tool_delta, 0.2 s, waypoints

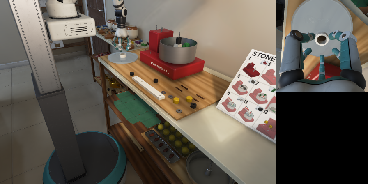R -117 415 1313, 0 100 0, 99 0 13, 70, tips 0 -43 146, 41 -13 147, 25 35 147, -25 35 146, -41 -13 147. Base. Camera 1347, 0 53 85, 100 0 0

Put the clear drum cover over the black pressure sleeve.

R499500502500500500501t500500500i500499500m500500500r500500500l500500500 B500500500
